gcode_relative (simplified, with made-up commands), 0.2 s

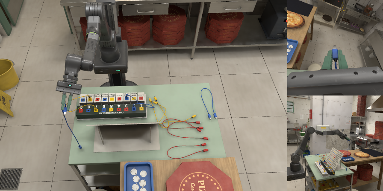R 813 -133 508, 85 -18 -49, 5 -91 41, 14. Base. Camera 1491 225 1536, -58 1 -81, 3 100 -1

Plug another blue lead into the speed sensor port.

G91 G1 X-3.6 Y8.3 Z-17.2 A0.1 B1.6 C0.6 S0.0
